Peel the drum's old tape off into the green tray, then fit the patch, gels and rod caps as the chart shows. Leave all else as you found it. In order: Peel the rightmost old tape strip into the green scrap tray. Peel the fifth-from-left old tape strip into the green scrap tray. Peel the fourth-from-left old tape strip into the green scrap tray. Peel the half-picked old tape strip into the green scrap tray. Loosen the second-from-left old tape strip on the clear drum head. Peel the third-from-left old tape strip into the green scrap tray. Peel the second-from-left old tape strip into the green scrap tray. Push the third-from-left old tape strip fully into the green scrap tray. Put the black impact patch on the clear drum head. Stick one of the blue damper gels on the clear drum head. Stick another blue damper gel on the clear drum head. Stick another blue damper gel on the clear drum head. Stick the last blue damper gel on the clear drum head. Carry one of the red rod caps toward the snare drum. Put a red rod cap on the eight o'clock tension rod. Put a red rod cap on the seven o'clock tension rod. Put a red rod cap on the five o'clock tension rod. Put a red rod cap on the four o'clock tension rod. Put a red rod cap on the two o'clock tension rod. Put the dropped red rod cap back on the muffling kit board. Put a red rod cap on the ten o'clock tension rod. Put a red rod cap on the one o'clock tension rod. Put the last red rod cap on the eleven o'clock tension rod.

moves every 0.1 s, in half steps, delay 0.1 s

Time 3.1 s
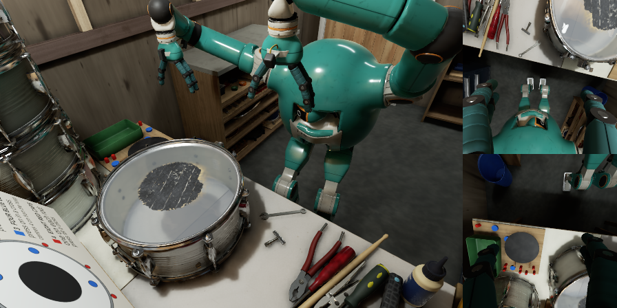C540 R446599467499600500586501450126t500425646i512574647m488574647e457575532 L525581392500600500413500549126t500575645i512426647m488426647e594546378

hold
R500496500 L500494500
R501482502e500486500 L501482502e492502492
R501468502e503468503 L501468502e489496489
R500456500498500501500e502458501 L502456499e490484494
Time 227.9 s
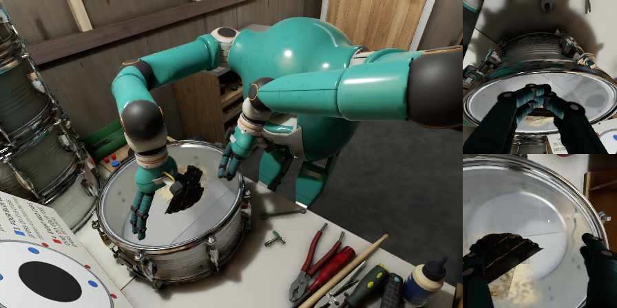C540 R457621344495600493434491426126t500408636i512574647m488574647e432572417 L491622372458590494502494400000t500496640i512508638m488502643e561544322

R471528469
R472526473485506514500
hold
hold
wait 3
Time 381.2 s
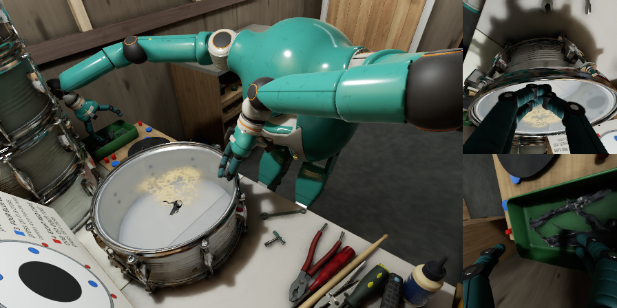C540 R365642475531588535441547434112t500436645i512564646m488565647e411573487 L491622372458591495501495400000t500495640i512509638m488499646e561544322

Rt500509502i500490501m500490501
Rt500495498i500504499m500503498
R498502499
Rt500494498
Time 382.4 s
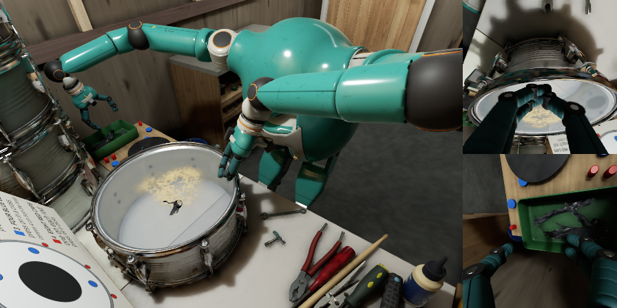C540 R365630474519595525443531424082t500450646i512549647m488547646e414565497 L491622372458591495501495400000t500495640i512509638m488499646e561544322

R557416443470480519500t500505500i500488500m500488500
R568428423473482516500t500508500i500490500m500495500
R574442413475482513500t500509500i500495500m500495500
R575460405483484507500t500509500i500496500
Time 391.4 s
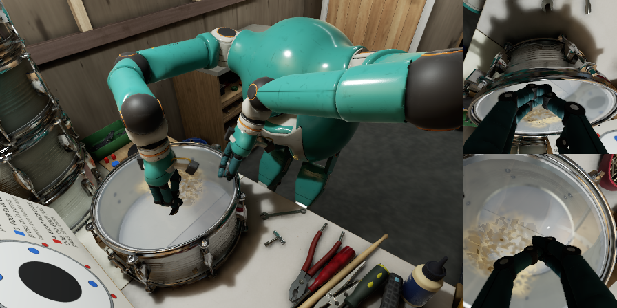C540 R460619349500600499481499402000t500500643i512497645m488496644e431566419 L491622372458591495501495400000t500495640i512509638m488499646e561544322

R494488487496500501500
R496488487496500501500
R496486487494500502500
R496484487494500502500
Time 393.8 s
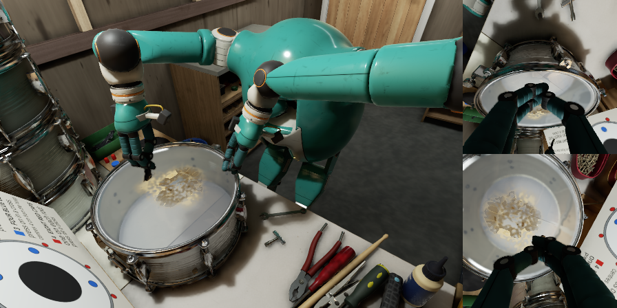C540 R447596361495598483474483405000t500501643i512497645m488496644e421556435 L496610367459591495502495400000t500497642i512505643m488499646e570539322

R444508613510518497500e464498603 L592464404
R444504613509518495500e472492609 L596466403499500498500
R443506615509518495500e481494611 L594466406499500496500
R443506615509518495500 L592466406t500509504m500496501
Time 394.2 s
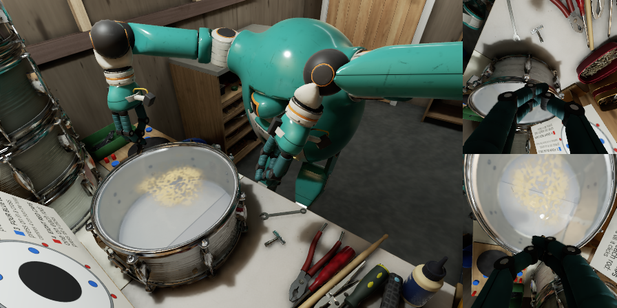C540 R435597386496599490460489409000t500501643i512497645m488496644e413555458 L515601347459591495502496400000t500497642i512505642m488499646e606541325

R442506613509518495500 L586470414i500490505
R441510612512518497500 L577474425m500495501
R437512609511518495500 L557480443t500510504
R431518604509516495500 L537486461i500489505
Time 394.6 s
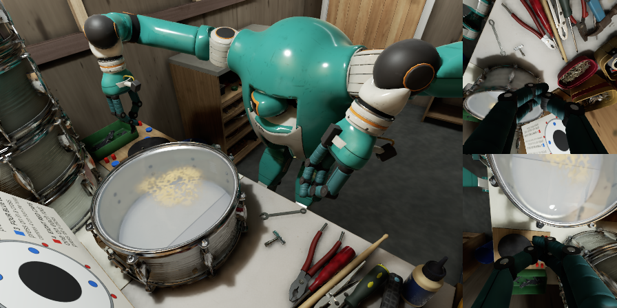C540 R422599411498600497448496415000t500501643i512497645m488496644e413554484 L533594329458591495502496400000t500497641i512505642m488499646e629548336

R423524598507512496500 L518494481t500510503m500495502
R418530593 L505500495499500498500
R414538588504502499500 Lt500509503
R412544580504500499500 Lt500508503i500489505
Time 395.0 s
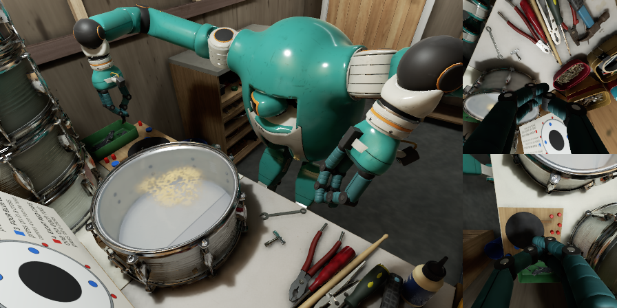C540 R405604433501600500442501419000t500501643i512497645m488496644e419552504 L536593325459591495502496400000t500498640i512506642m488500646e633549339

R409546577504500499500
R406548574504500499500 Lt500508503
R406548574504500499500
R408548571504500499500 Lt500508502i500488506
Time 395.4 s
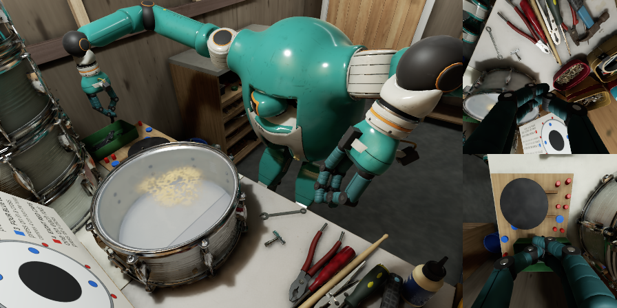C540 R385615450503600503442505419000t500501643i512497645m488496644e423552511 L536593325459591495502495400000t500498640i512506641m488500646e633549339

R417544566 Lm500494502
R428538555502500501500
R447528542 Lm500493503
R466520526
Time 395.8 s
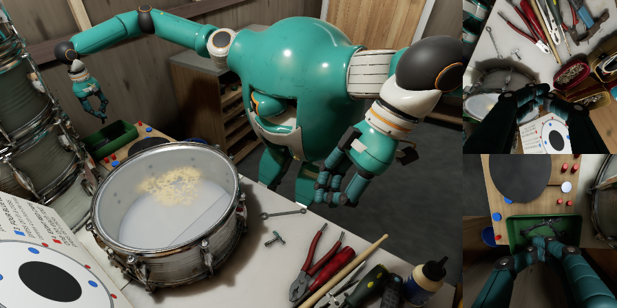C540 R368624464505600505442507419000t500501643i512497645m488496644e422555510 L536593325459591495502495400000t500499639i512507641m488500645e633549339

R483510513
R495504504502500499500
hold
R501500498
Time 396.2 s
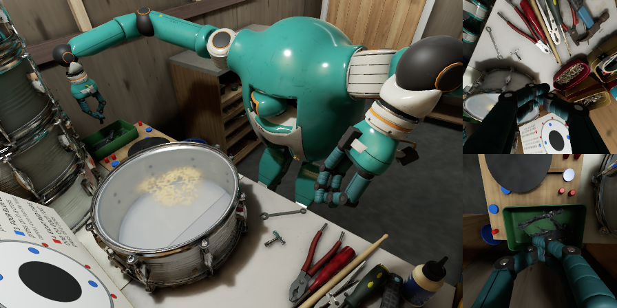C540 R365626466505600506442507419000t500501643i512497645m488496644e421556509 L536593325459591495502495400000t500499639i512507641m488500645e633549339

hold
hold
R501498502
hold
hold
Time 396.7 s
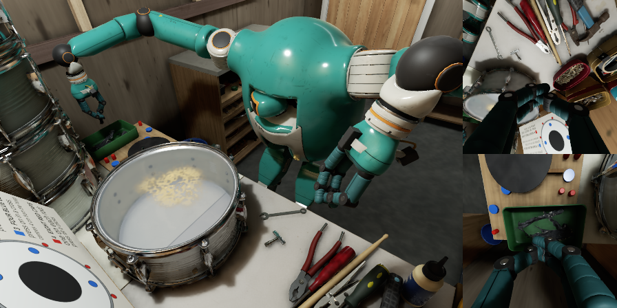C540 R365625466504600506442507419000t500501643i512497645m488496644e421556509 L536593325459591495502495400000t500499639i512507641m488500645e633549339

R502500499
hold
hold
hold
R500516500502500499500
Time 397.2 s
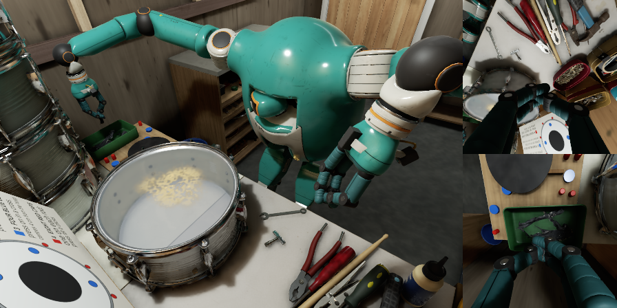C540 R365625466504600506442507419000t500501643i512497645m488496644e421556509 L536593325459591495502495400000t500499639i512507641m488500645e633549339

R500536500505500496500
R501560498509500493500
R501574496509500493500
R499572498509500495500
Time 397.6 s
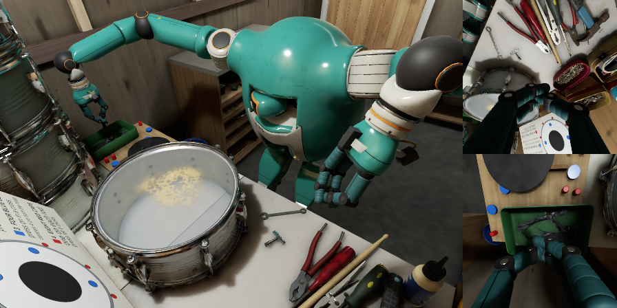C540 R365633466507599509442512419000t500501643i512497645m488496644e419559507 L536593325459591495502495400000t500499639i512507641m488500645e633549339

R499560498507500496500
R501548498
R499540498
R498534499
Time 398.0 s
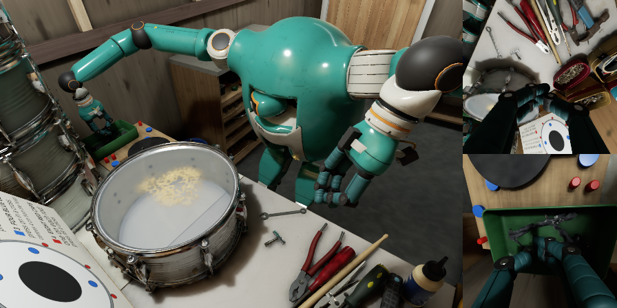C540 R366646465511598514443518420000t500501643i512497645m488496644e416566502 L536593325459591495502495400000t500499639i512507641m488500645e633549339

R499528498i500481488
R501518502t500513491i500490493m500491494
R504506505t500494499i500508499m500509500
R504500507t500481503i500519502m500516502
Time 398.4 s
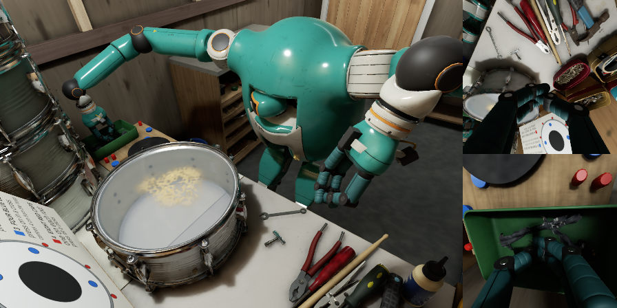C540 R365652465510598514443517420000t500501643i512497645m488496644e415569501 L536593325459591495502495400000t500499639i512507641m488500645e633549339

R504498507t500478504i500523503m500519502 Lt500508503
R506498507t500475505i500525504m500524503
R506500507t500480503i500519502m500521502 Li500487507
R504500505t500489501i500505500m500510501
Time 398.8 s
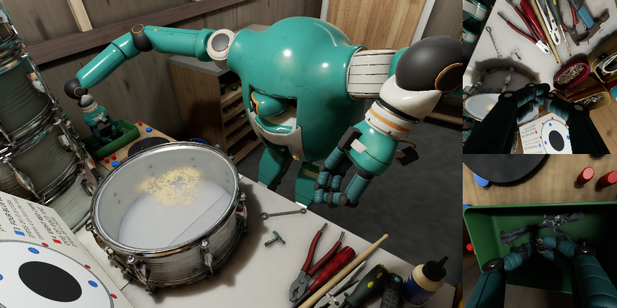C540 R367652467510598514443517420016t500482645i512517646m488514646e416568502 L536593325459591495502495400000t500499639i512507641m488500645e633549339

Rt500501500i500498500m500499500
Rt500506500i500495500m500495500 Lt500507503
Rt500507500i500496500
Rt500505500i500496500
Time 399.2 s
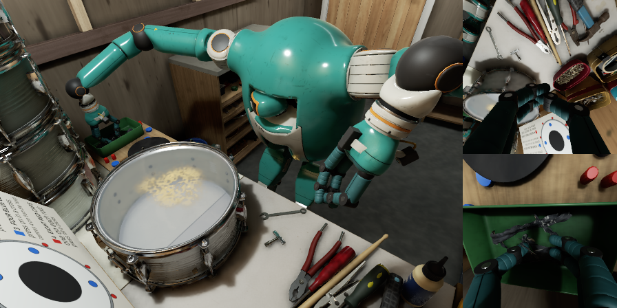C540 R367652468510598514443517420029t500476646i512522647m488521646e416567503 L536593325459591495502495400000t500499639i512507641m488501645e633549339

Rt500504499
Lm500492503
Ri500498499
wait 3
Rt500499500i500499500
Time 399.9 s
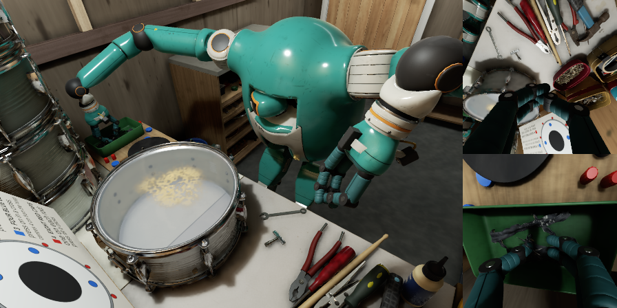C540 R367652468510598514443517420021t500481645i512518646m488519646e416567503 L536593325459591495502495400000t500499639i512507641m488501645e633549339

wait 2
R502500506505500496500t500498500i500501500m500502500
R503498512511500493500t500498500i500502500
R504500515512500491500i500502500
R505500519514500490500i500502500
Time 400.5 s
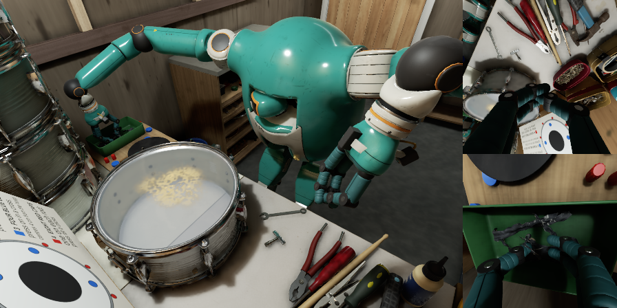C540 R367652469514597519443523421025t500479645i512520647m488521646e416568502 L536593325459591495502495400000t500499639i512507641m488501645e633549339

R506498521516500489500t500499500
R507500519516500489500
R506500515514500490500
R504500513512500491500
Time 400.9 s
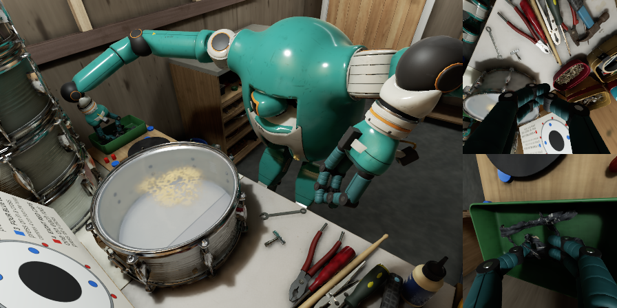C540 R369651474522593530446537425026t500478645i512521646m488521646e414571498 L536593325459591495502495400000t500499639i512507641m488501645e633549339

R502500508
R501500504
hold
hold
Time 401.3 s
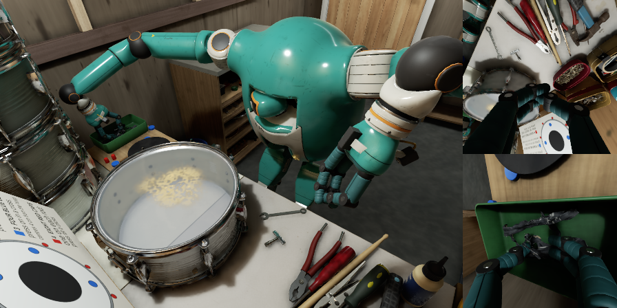C540 R369651475524591533447541426026t500478645i512521646m488521646e414572497 L536593325459591495502495400000t500499639i512507641m488501645e633549339

hold
hold
hold
R501502502
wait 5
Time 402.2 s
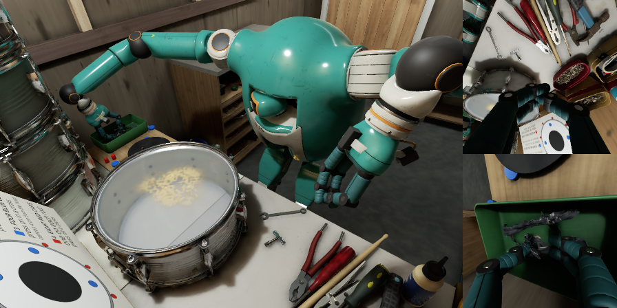C540 R369652476524591533447540426026t500478645i512521646m488521646e414572497 L536593325459591495502495400000t500499639i512507641m488501645e633549339

Ri500500501
hold
hold
hold
Ri500501500
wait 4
Ri500501499
hold
hold
hold
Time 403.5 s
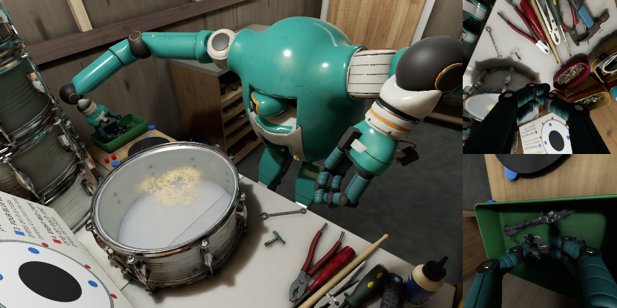C540 R369652476524591533447541426026t500478645i512521647m488521646e414572497 L536593325459591495502495400000t500499639i512507641m488501645e633549339

hold
Ri500500501
hold
hold
hold
hold
hold
hold
hold
hold
hold
hold
hold
hold
hold
hold
hold
Ri500501500
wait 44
Ri500500501
Ri500500501
Ri500501500
Ri500500499
hold
hold
hold
hold
hold
hold
hold
hold
Ri500500501
hold
hold
Ri500501500
hold
hold
hold
hold
hold
hold
hold
hold
hold
hold
hold
hold
hold
hold
hold
hold
hold
hold
hold
hold
hold
hold
hold
hold
hold
hold
hold
hold
hold
hold
hold
hold
hold
hold
hold
hold
hold
hold
hold
hold
hold
hold
Ri500500499
hold
hold
hold
Ri500500501
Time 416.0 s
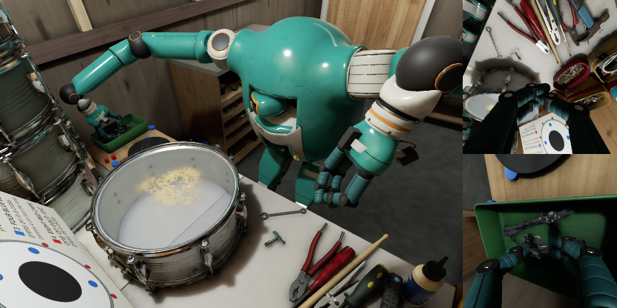C540 R369652476524591533447541426026t500478645i512521646m488521646e414572497 L536593325459591495502495400000t500499639i512507641m488501645e633549339

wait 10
R498502501497500503500
R498504501491500507500
R499504502484500511500i500501500
R499506502483500513500
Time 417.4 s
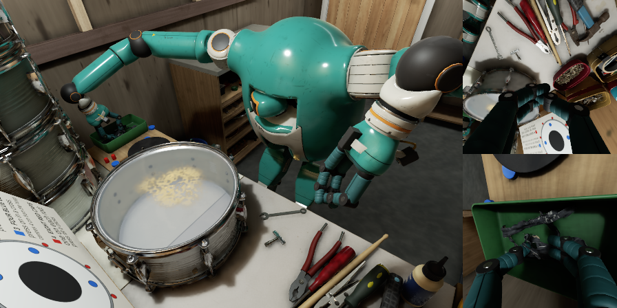C540 R369652475522593530446537424026t500478645i512520647m488521646e414571499 L536593325459591495502495400000t500499639i512507641m488501645e633549339

R500508500486500510500
R499508498491500507500
R496510495i500503501
R495510489
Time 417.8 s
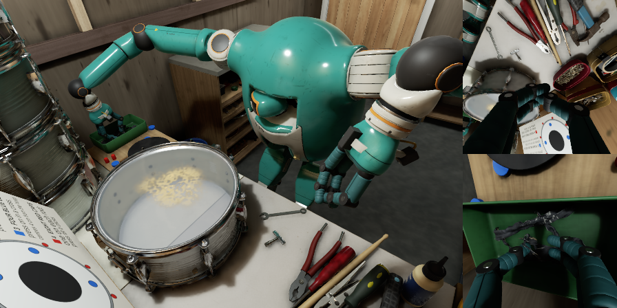C540 R369654476515597520444525421026t500477645i512519646m488521646e417567504 L536593326459591495502495400000t500499639i512507641m488501645e633549339

R494508485t500501500
R493506483i500505501
R493504483i500506502m500500501
R493504483
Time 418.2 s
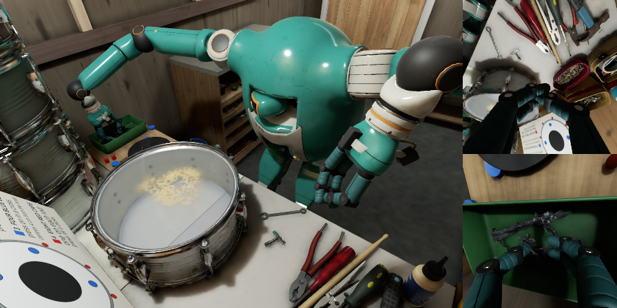C540 R368654473514597520443524421025t500478645i512518646m488520646e416569503 L536593325459591495502495400000t500499639i512507641m488501645e633549339

R493504483i500506502m500501501e492502479
R493506483i500506502e495504483
R491506482
R491504484i500507502
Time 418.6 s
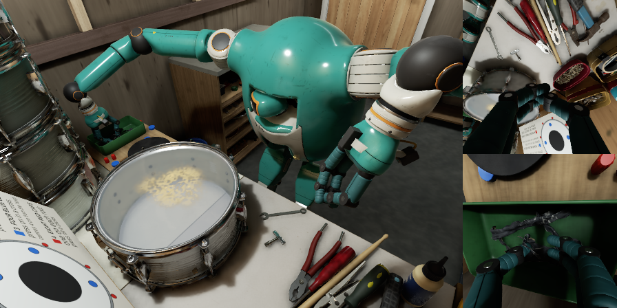C540 R366654469514597520443524421024t500478645i512519646m488519646e414571499 L536593326459591495502495400000t500499639i512507641m488501645e633549339

R494504487i500508501m500504501
Ri500508501
Ri500508501m500504501
hold
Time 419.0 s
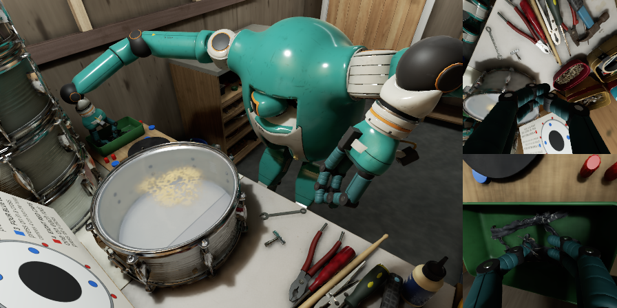C540 R365654467514597520443524421025t500478645i512520646m488520646e414571497 L536593325459591495502495400000t500499639i512507641m488501645e633549339

hold
hold
hold
hold
hold
hold
hold
Ri500507502m500503502
hold
hold
hold
Rm500503501
hold
hold
Ri500506501
hold
hold
hold
hold
hold
Ri500505501
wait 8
Ri500504501
hold
hold
hold
Rm500502500
hold
hold
Rm500502501
Ri500504501
hold
hold
hold
Ri500503501
Rt500497500i500506501m500505501
R502508501501500498500i500507501
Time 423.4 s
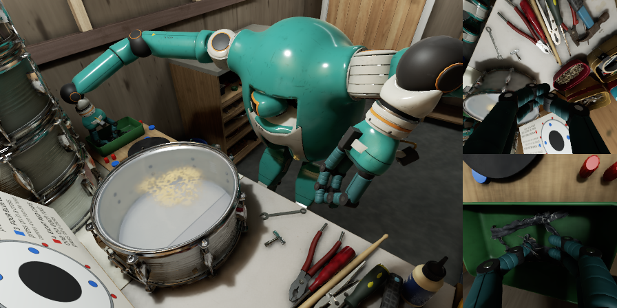C540 R365654467514597520443524421026t500478645i512521647m488521646e414571497 L536593325459591495502495400000t500499639i512507641m488501645e633549339

R503508503503500497500t500495500i500510501m500509501
R503508503505500495500i500510501m500509501
R503508503507500494500t500495500i500512501m500511501
R503508503507498496500t500495500i500512501m500511501
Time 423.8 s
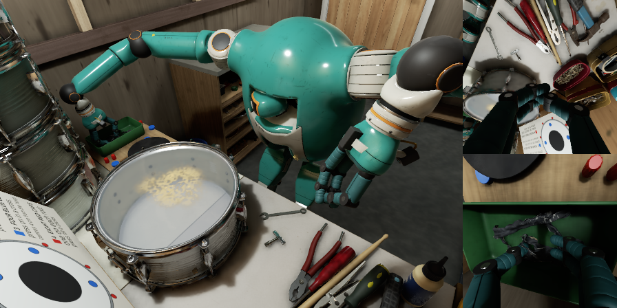C540 R365654468516596521444526422034t500474645i512525646m488525646e414572497 L536593325459591495502495400000t500499639i512507641m488501645e633549339

R505506503507498496500t500495500i500514501m500513501
R503506503505500495500t500496500i500514501m500513501
R503508503505500495500t500495500i500515501m500514501
R503508503507500494500i500514501m500513501
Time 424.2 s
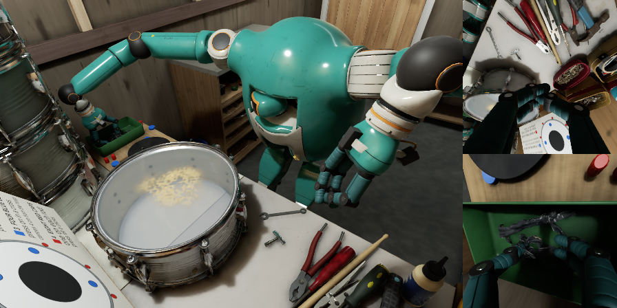C540 R366653469518595525445531423048t500468645i512532646m488532646e413572495 L536593326459591495502495400000t500499639i512507641m488501645e633549339

R503508503507500496500t500495500i500516500m500515501
R503508503507500496500m500514501
R503508503507498494500t500495500i500517500m500516501
R502508501505498495500
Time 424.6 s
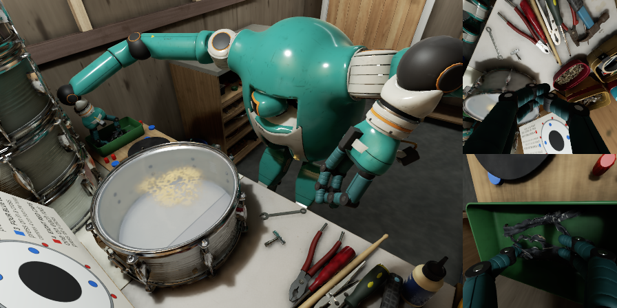C540 R367652470520594528445534424057t500464645i512538646m488538646e413573495 L536593325459591495502495400000t500499639i512507641m488501645e633549339

R502508501505500495500t500494500i500517500m500516501
R502508501507500494500i500516500
R502508501507500494500t500494500i500517500m500516500
R502508501507500494500t500495500m500515500
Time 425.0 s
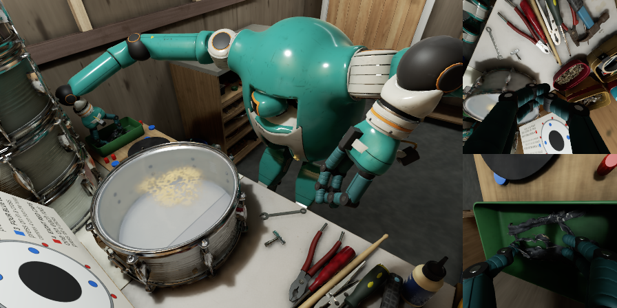C540 R367651470522593531446538425069t500458645i512544646m488544646e413573493 L536593325459591495502495400000t500499639i512507641m488501645e633549339

R502508501507500494500t500493500i500517499m500517499
R502510501507500494500t500493500i500516499
R502510501507500494500t500491500i500518499m500518499
R502508501507500494500t500492500i500517499
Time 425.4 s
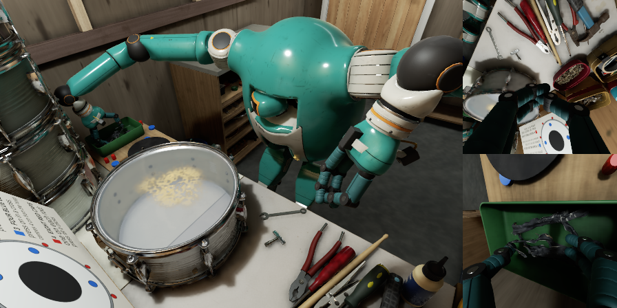C540 R368651471524591533447541426079t500452645i512549646m488548646e412574492 L536593326459591495502495400000t500499639i512507641m488501645e633549339

R502508501507498494500t500491500i500519498m500518499
R502510501507498496500
R505512503t500493499i500518497m500517498
R505512503t500494499
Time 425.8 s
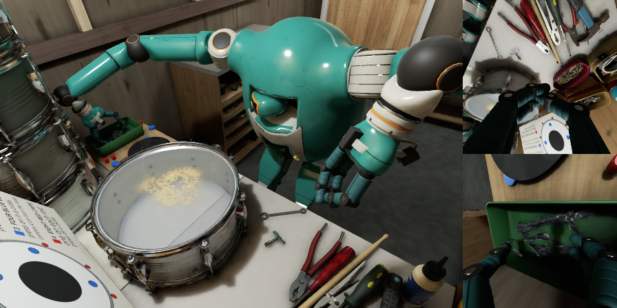C540 R368649472525590536447544427095t500444645i512556646m488556647e412573492 L536593325459591495502495400000t500499639i512507641m488501645e633549339

R503512503t500493499i500517497m500517497
R503512503503500495500 L496500499
R503512503t500493500i500517497m500517497
R502512501
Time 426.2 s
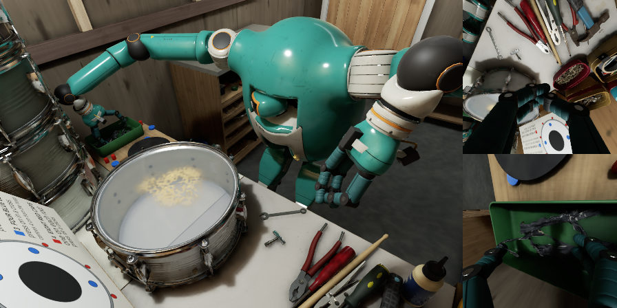C540 R369649473525590535448543427105t500439645i512561646m488561646e412573493 L536593325459591495502495400000t500499639i512507641m488501645e633549339

R502512501t500493499i500516496m500517496
R505512503
Rt500497499i500511497m500511497
R502514501t500499500i500507498
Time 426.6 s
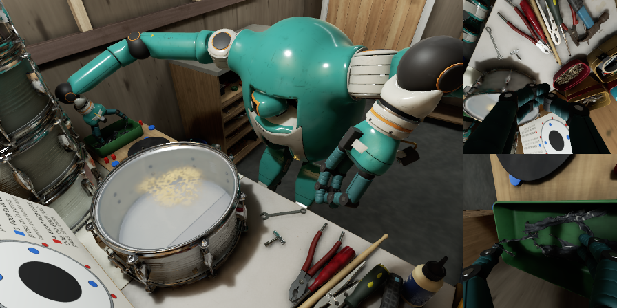C540 R370648473525590535447543427120t500432644i512569645m488569645e413572494 L536593325459591495502495400000t500499639i512507641m488501645e633549339

Rt500503501i500505499m500506499
Rt500505501i500502499m500504499
Ri500501500m500502500
Ri500499500m500501500
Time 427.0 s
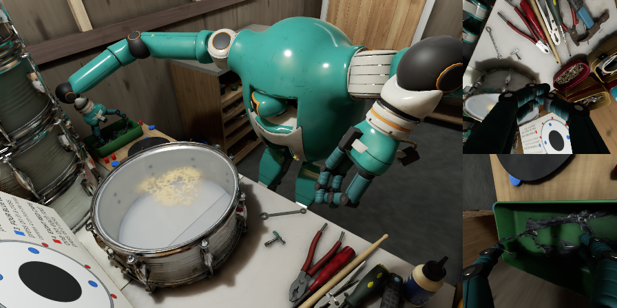C540 R370648473525590535447543427117t500435645i512570645m488569645e413572495 L536593325459591495502495400000t500499639i512507641m488501645e633549339

Ri500498500m500501500
Ri500497500m500499500
R503512503i500497501m500499500
Ri500496501m500498500
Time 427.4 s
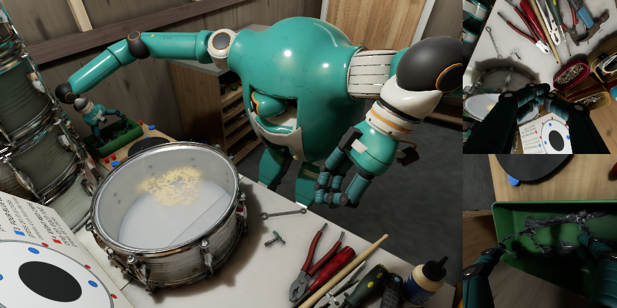C540 R369649473525591535447542426113t500437645i512567645m488567645e413572494 L536593325459591495502495400000t500499639i512507641m488501645e633549339

Ri500495501m500498501
Rm500497501
Ri500494502m500497502
Rm500496502
Ri500494502m500495502
hold
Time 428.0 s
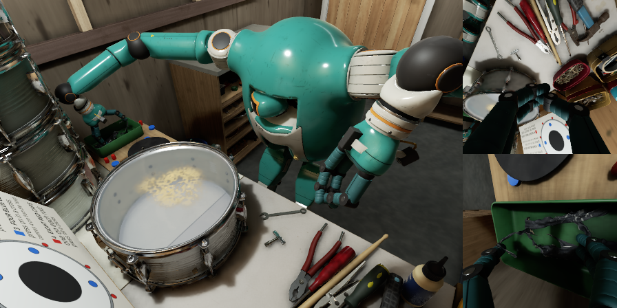C540 R369649473525591535447542426111t500437645i512563646m488565646e413572494 L536593325459591495502495400000t500499639i512507641m488501645e633549339

Rm500494502
hold
Ri500500499m500493502
Ri500502499
Rm500492502
hold
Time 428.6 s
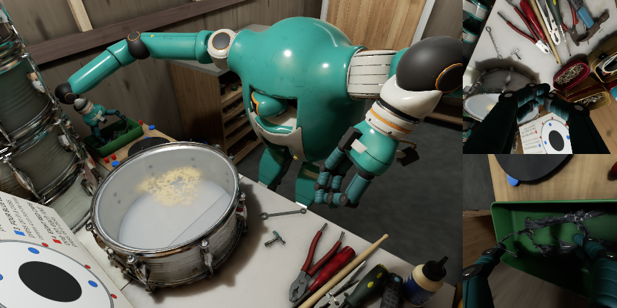C540 R369649473525591535447543426109t500437645i512561647m488564646e413572494 L536593325459591495502495400000t500499639i512507641m488501645e633549339

Rm500492502
Ri500501500m500492502
hold
Rm500492502
Ri500501500
Rm500491502
Rm500491503
hold
R504508507
R504500507
R504492507m500491502
R504486505
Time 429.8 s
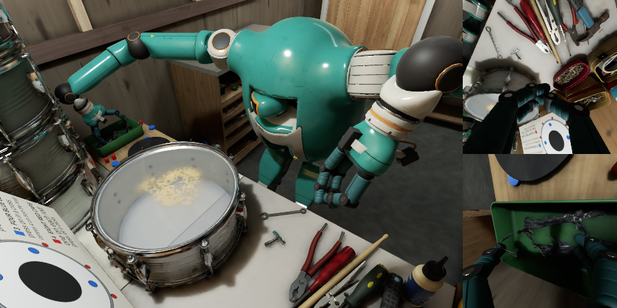C540 R369648473525590535448543427108t500437645i512562647m488562647e413572494 L536593325459591495502495400000t500499639i512507641m488501645e633549339

R502482501m500499500
R502488499m500505498
Ri500499500m500507498
hold
